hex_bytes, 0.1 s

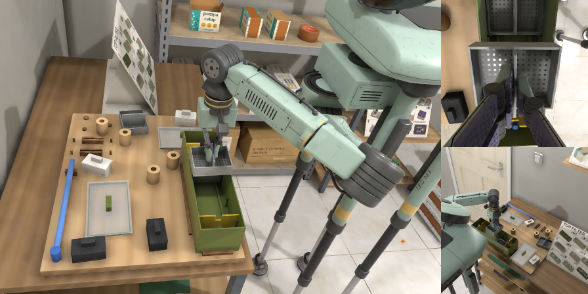R 75 593 698, 5 100 1, 98 -5 18, 3. Base. Camera 779, 10 63 77, 99 -16 0

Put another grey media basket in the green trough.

7FD80882B7FF80E7FDFFF800800800
